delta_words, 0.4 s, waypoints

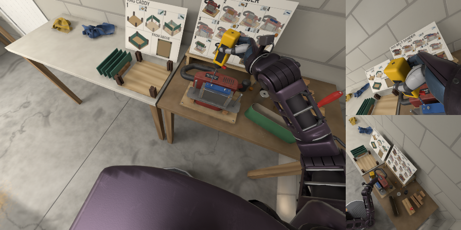R 176 269 413, -74 30 60, 63 0 78, 37, tips 12 12 105, 18 61 105, 3 61 106, -11 62 103, -24 62 92. Base. Head 19 61. Camera 626, 0 88 48, 100 0 0

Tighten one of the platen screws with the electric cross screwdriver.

R right 5 down 5 near 6 close 15t501521496i500490498m500492498r500497499l500500500 B500500500
